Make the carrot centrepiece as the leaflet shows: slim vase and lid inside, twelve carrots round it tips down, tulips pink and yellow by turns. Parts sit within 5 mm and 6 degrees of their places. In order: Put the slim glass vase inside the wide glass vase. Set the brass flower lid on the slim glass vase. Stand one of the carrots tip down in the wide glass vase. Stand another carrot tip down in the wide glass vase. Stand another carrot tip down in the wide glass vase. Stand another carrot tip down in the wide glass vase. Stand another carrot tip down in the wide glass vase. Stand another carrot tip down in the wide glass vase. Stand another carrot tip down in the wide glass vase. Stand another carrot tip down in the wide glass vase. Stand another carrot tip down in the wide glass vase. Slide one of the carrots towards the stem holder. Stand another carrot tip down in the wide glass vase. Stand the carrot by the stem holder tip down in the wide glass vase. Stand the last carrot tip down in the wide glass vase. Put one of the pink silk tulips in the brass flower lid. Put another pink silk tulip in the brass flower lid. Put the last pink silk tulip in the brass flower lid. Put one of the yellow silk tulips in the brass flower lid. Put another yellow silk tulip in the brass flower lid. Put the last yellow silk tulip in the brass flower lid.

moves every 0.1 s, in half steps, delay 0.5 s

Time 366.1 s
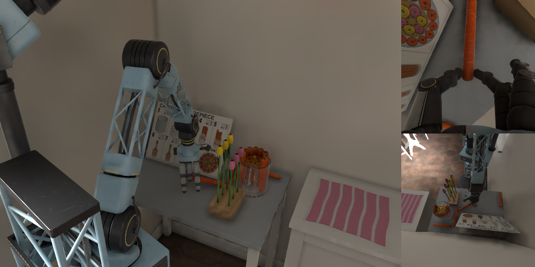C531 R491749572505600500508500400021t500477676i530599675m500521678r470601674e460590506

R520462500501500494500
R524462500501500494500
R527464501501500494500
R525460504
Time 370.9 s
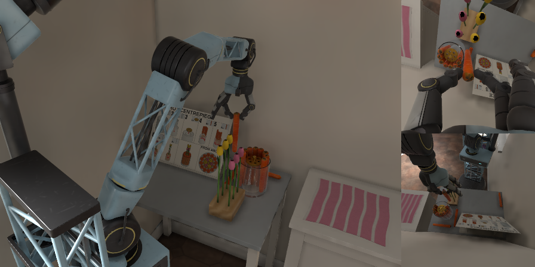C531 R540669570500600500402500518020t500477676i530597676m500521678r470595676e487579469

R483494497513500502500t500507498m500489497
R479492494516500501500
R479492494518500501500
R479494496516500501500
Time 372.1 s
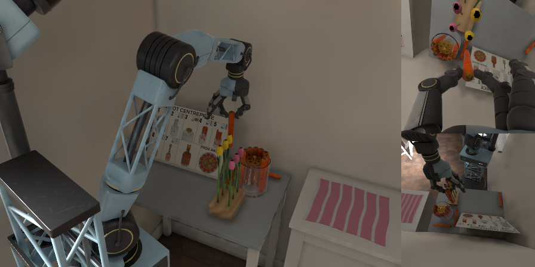C531 R534668569499599516401497513020t500478676i530597676m500521679r470595676e479574459

Rt500514495m500478491
Rt500515494i500499500m500477490r500499500
Ri500498501
hold
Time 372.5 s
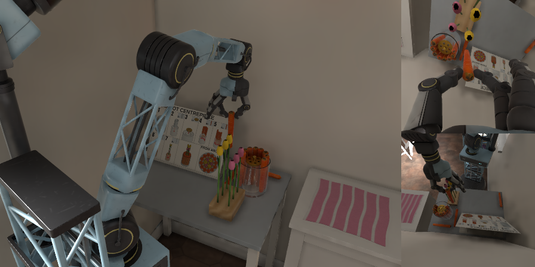C531 R534668569499599516401497513020t500477676i530597676m500521679r470595676e479574459

hold
R516500497
R533500494498500502500
R545502492496500503500
R545502492494500501500
R543502492494500501500
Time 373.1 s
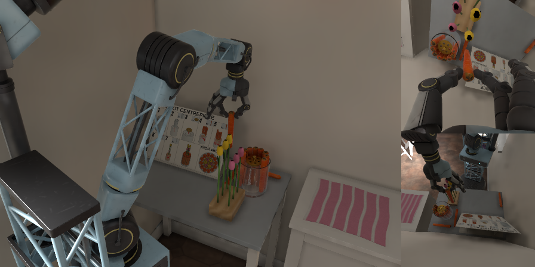C531 R534668569499599516401497513019t500478676i530595676m500521678r470594676e479574459

R543502492
R541508493496500501500
R532512494
R516520499498500500500
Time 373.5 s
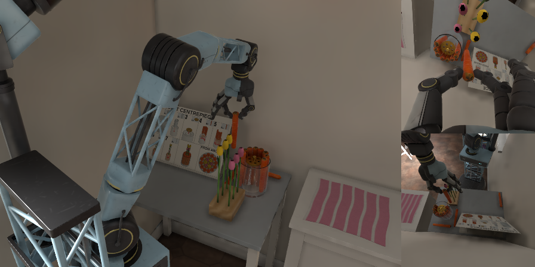C531 R540668568498599515401496513019t500478676i530595676m500521678r470594676e483575460

R506526497
R500528498
R500532500
R500542500e514508500
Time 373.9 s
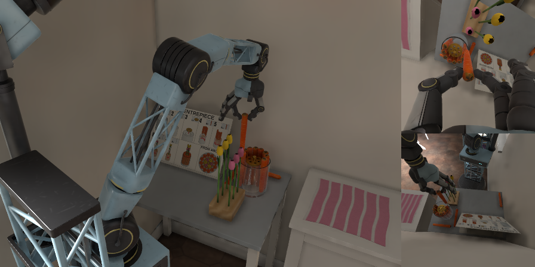C531 R549669566497599512401495513019t500478676i530595676m500521678r470594676e489578463

R500552500
R500564500
R498572500
R498580502
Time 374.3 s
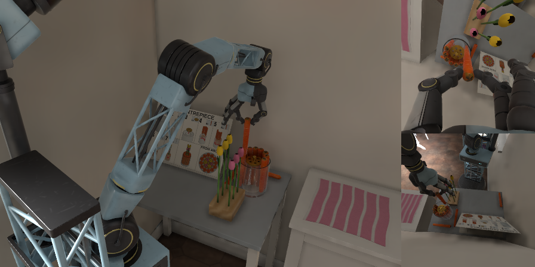C531 R551674566497599511401495513019t500478676i530595676m500521678r470594676e492580464

R500586500
R500590500
R500588500
R500582500
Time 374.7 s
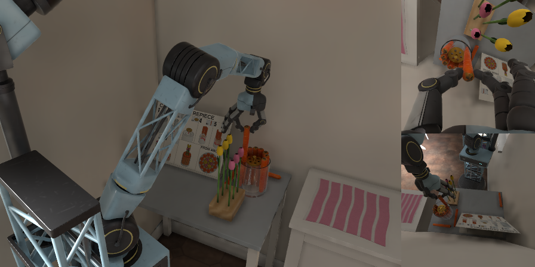C531 R551685566497599511401495514019t500478676i530595676m500521678r470594676e495582464

R500572500
R498554500
R498534500
R500518500
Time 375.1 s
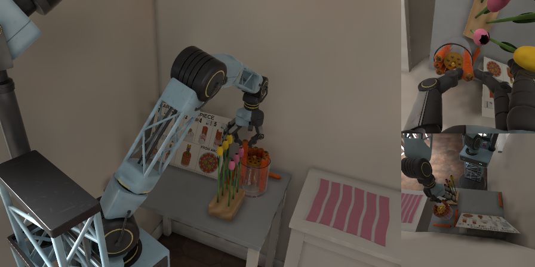C531 R551703566497599511401495514019t500478676i530595676m500521678r470594676e500586468

R500512498
hold
hold
hold
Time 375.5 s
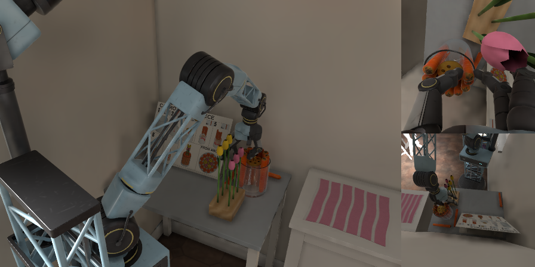C531 R551719567497599511401495514019t500478676i530595676m500521678r470594676e506591472

R500506500t500507498m500488496
Rt500499500m500499500
Rm500501500
Rt500499500
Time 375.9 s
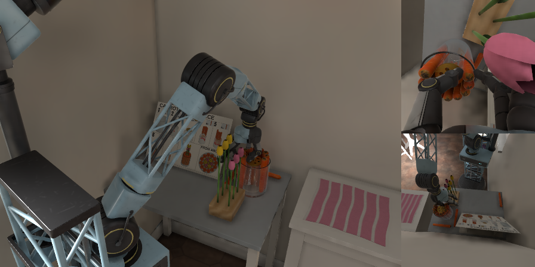C531 R550720566497599511401495514019t500478676i530595676m500521678r470594676e506591472

Rt500499500
Ri500502499m500501500r500502499
Rt500495500i500504498m500504500r500504498
Rt500493500i500516491m500505499r500516491
Rt500492500i500520489r500520489
Ri500520488m500501500r500517490
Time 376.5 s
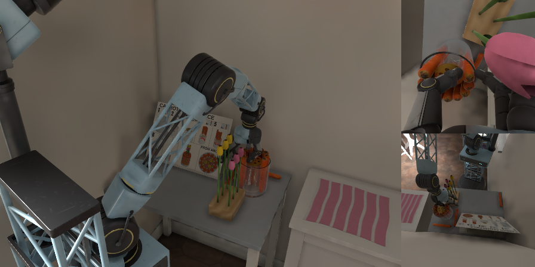C531 R551721567497599511401495514024t500476676i530595676m500523679r470594676e506591472

Ri500514489r500515490
Ri500508493r500510492
Ri500506495r500507494
R500498500i500504497
Rt500500501
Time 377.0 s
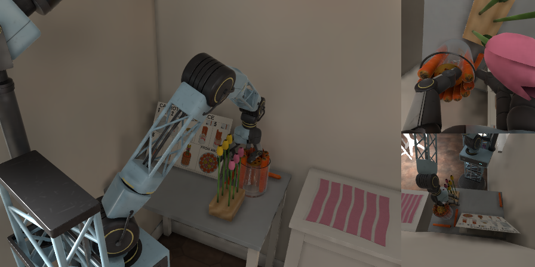C531 R550721566497599511401495514032t500472676i530608669m500527678r470608669e506591472

Rt500501501r500503497
R500498500t500502500
Rr500503497
R500496500r500503497
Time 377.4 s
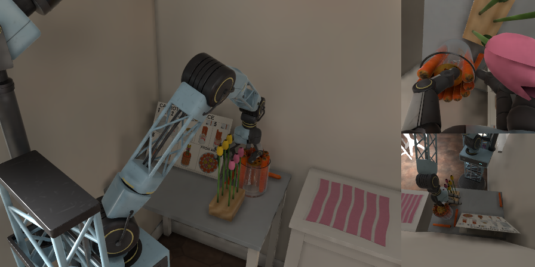C531 R550721566497599511401495514035t500469676i530623659m500527678r470621660e506591472

R500496500t500501500r500503497
R500484500r500503497
R500462500
R485446507498496500500
R456440518492492499500
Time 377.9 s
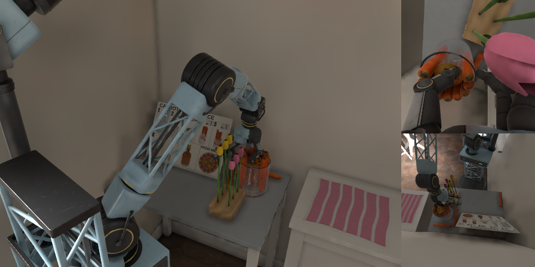C531 R551721566497599511401495514034t500470676i530625657m500527678r470618662e506591472

R423448536484486499500r500506495
R395458549477482498500
R377474554473476499500
R372482555469474497500r500505496
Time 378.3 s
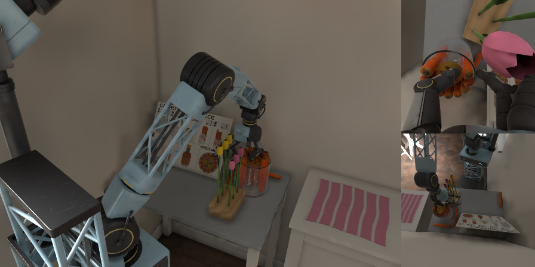C531 R550715566497599511401496513034t500470676i530624657m500527678r470616665e504589470

R390514542465470496500r500505496
R424564519460464493500r500505496
R472606493460464491500r500504496
R512622474466470490500r500503497
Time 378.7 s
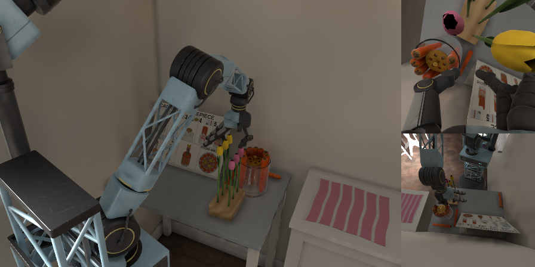C531 R536706572497600501400497505033t500470676i530624657m500527678r470617664e497587476

R538622461474476488500
R547624455476476488500
R545620458478478490500
R540610463480480491500
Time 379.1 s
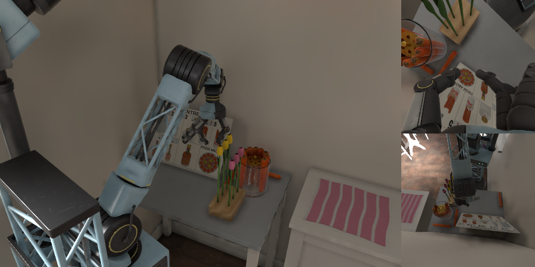C531 R515709580503597477401499483033t500470676i530625657m500527678r470622660e492593493

R533588470484482493500
R523560478489488494500
R512532488493494495500
R505512495
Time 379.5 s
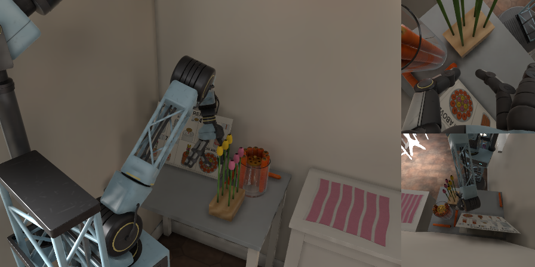C531 R520734572517589458407500464033t500471676i530624657m500527678r470624657e496606507

hold
hold
R500500498
R500510498
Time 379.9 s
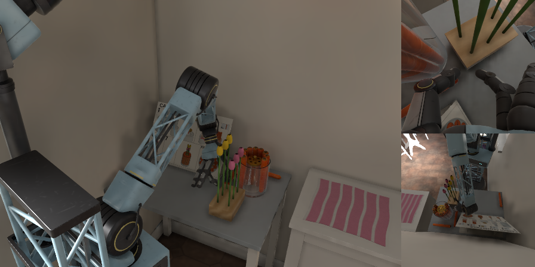C531 R527753566526583450412499453033t500471676i530624657m500527678r470625657e499617516

R502526498
R502538500500498500500
R500538500502498500500
R497524505509498507500
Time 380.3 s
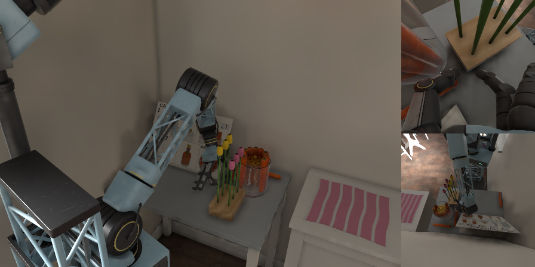C531 R528755565528582450412500452033t500471676i530624657m500527678r470625657e499618517

R492508512522496519500
R487502519529492525500
R482502523529492527500
R478494526522494523500
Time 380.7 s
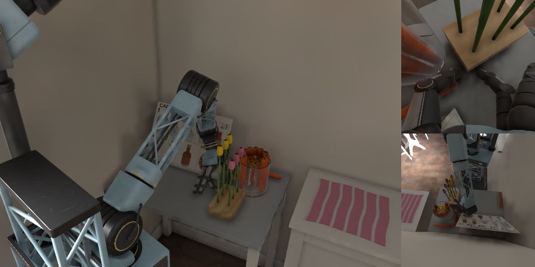C531 R528760565528582450413500451033t500471676i530624657m500527678r470625657e499621518

R482482523
R489470516
R495460507
R502466498
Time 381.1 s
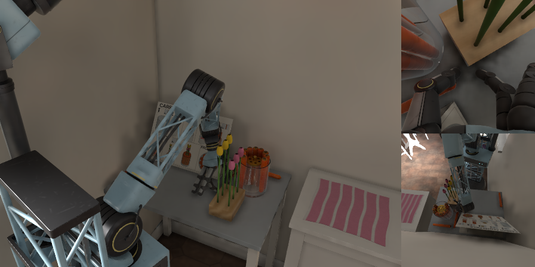C531 R526761568518592466415497448032t500472675i530624657m500527678r470625657e505617510

hold
R500496500
hold
hold
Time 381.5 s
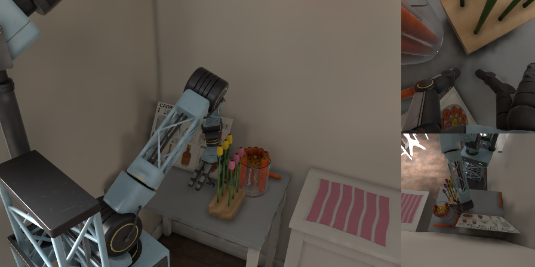C531 R523757572513595470416495446033t500471676i530624657m500527678r470625657e506615508

R499492508510512500500
R501482518522526498500
R501478528532542498500
R500482536538552499500
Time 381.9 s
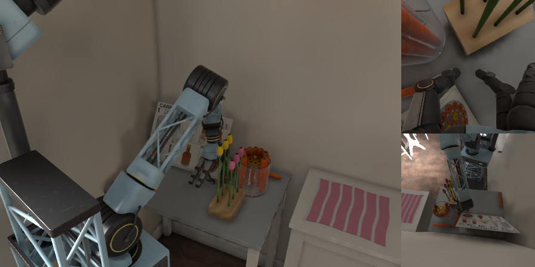C531 R523754572513595470416495446033t500471676i530624657m500527678r470625657e505612506

R499488531536548500500
R500490522528534499500
R500494512516518499500
hold
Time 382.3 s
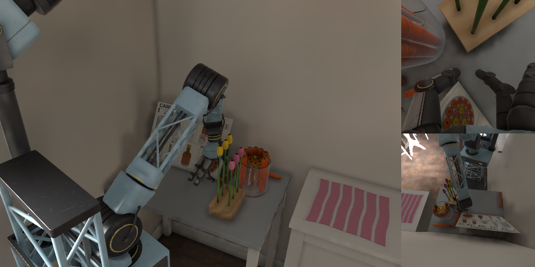C531 R523751576510598481408502462033t500471676i530624657m500527678r470625657e505608502

hold
hold
hold
hold
